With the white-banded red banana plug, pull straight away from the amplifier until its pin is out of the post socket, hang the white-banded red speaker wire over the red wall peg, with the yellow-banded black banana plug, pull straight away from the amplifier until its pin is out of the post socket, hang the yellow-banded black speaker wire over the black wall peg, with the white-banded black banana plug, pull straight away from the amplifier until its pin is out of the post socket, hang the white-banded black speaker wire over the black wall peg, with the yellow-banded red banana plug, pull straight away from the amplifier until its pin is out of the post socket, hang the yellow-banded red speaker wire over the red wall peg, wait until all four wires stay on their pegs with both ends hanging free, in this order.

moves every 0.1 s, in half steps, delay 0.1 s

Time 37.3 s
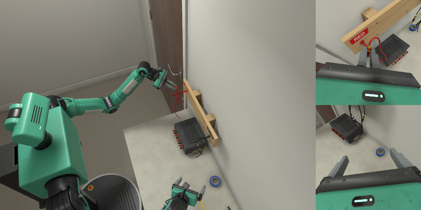C554 R510787340540557572591485461110e428793240 L497766473579558479457529415009e386799472

L484558558492498501500e471516506
L487574535492498501500e467526494
L494584511494498501500e470530482
L498590500496496501500e473532476
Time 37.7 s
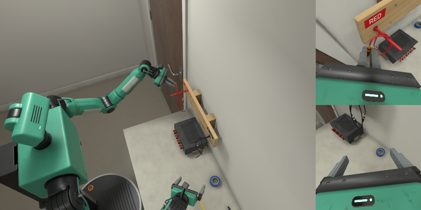C554 R510787340540557572591485461110e428793240 L496778485579557477458524413009e381802474

L496586497494496501500e477530475
L496572497e483522480
L496552497496500501533e490514487
L498526500498500502500
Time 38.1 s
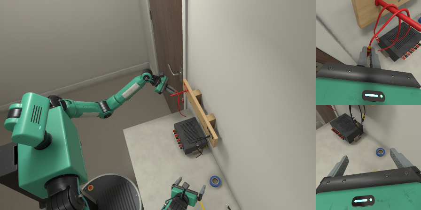C554 R510787340540557572591485461110e428793240 L496796485579557477459520411009e375809468

L498508500
hold
L494496499
L473486503
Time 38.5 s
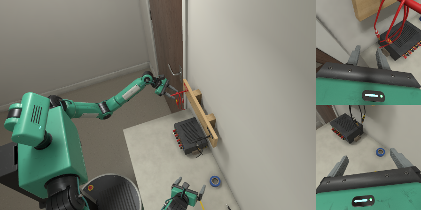C554 R510787340540557572591485461110e428793240 L496800485578557476459519411042e374809468

L451476506500500500540
L432466509500500500540
L420462510500500500540e454510514
L410464508500500500540e448512511
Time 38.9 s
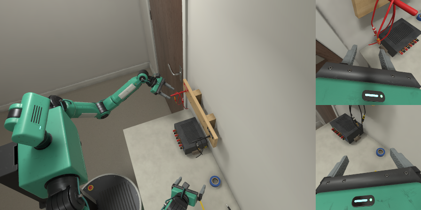C554 R510787340540557572591485461110e428793240 L487796486578557476459519411069e368811470

L406466506500500500523e440510512
L402466507e436508514
L402468507e438506512
L421476504
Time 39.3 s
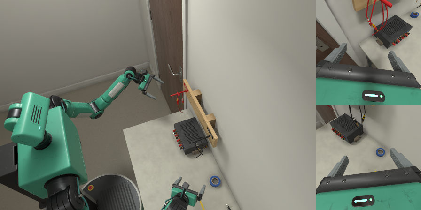C554 R510787340540557572591485461110e428793240 L468789487579557477460519410110e355813472

L445482501
L471490502
hold
hold
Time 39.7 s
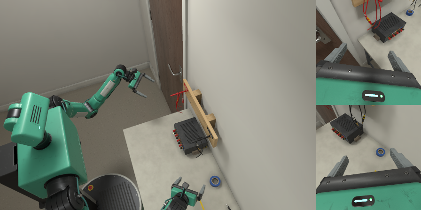C554 R510787340540557572591485461110e429793240 L455785487579557477460519411110e346814474

hold
hold
hold
hold
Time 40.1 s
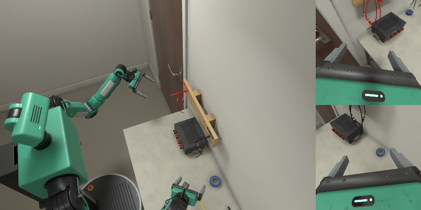C554 R510787340540557572591485461110e429793240 L455785488578557476459519411110e346814474

hold
hold
hold
hold
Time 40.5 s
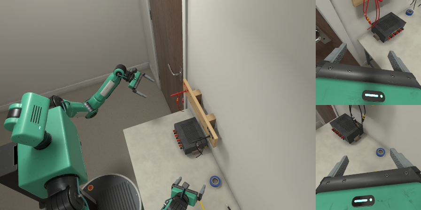C554 R510787340540557572591485461110e429793240 L455785488578557476459519411110e346814474

hold
hold
hold
hold
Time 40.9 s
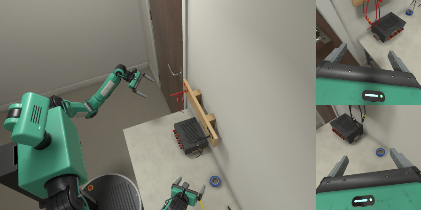C554 R510787340540557572591485461110e429793240 L455785488578557476459519411110e346814474

hold
hold
hold
hold
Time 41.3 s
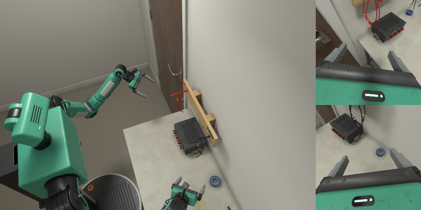C554 R510787340540557572591485461110e429793240 L455785488578557476459519411110e346814474

hold
hold
hold
hold
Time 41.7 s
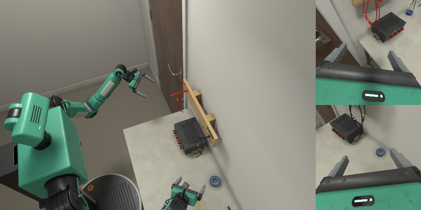C554 R510787340540557572591485461110e429793240 L455785488578557476459519411110e346814474

hold
hold
hold
hold
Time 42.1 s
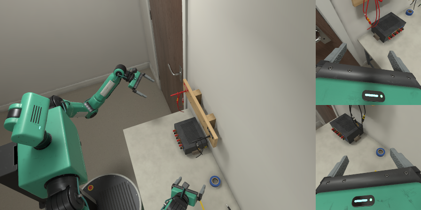C554 R510787340540557572591485461110e429793240 L455785488578557476459519411110e346814474

hold
hold
hold
hold
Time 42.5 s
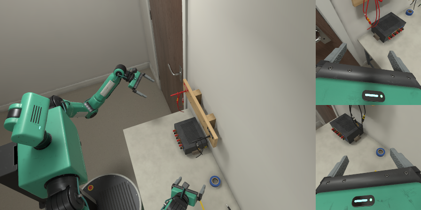C554 R510787340540557572591485461110e429793240 L455785488578557476459519411110e346814474

hold
hold
hold
hold
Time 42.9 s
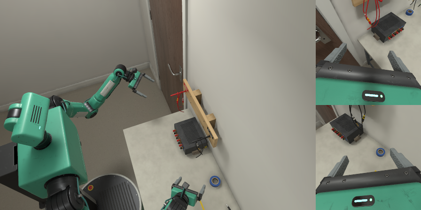C554 R510787340540557572591485461110e429793240 L455785488578557476459519411110e346814474

hold
hold
hold
hold
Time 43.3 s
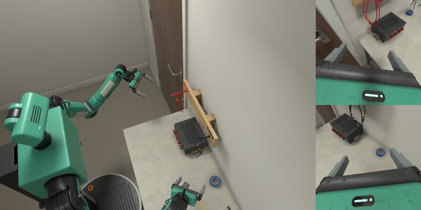C554 R510787340540557572591485461110e429793240 L455785488578557476459519411110e346814474

hold
hold
hold
hold
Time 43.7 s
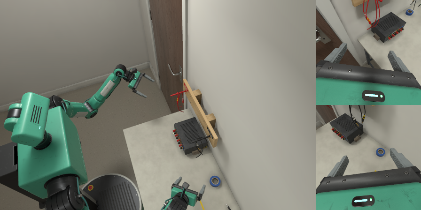C554 R510787340540557572591485461110e429793240 L455785488578557476459519411110e346814474

hold
hold
hold
hold
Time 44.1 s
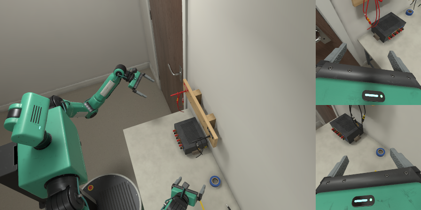C554 R510787340540557572591485461110e429793240 L455785488578557476459519411110e346814474

hold
hold
